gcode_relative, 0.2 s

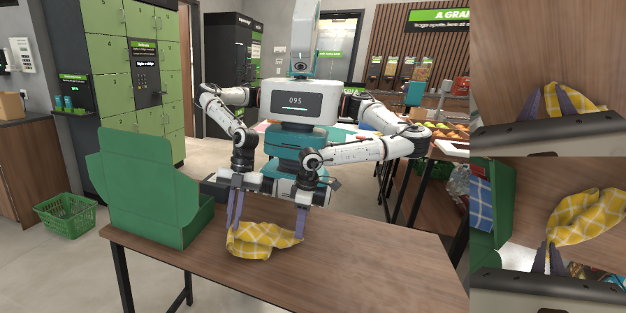R 613 -54 93, 31 0 -95, -18 98 -6, 10. L 450 122 20, 0 0 -100, 100 6 0, 40. Base. Camera 1186 205 558, -85 -38 -36, -42 91 2

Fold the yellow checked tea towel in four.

T1 G91 G1 X0.0 Y0.0 Z0.0 A0.0 B0.0 C0.0 S4.9
T2 G91 G1 X0.0 Y0.1 Z-2.7
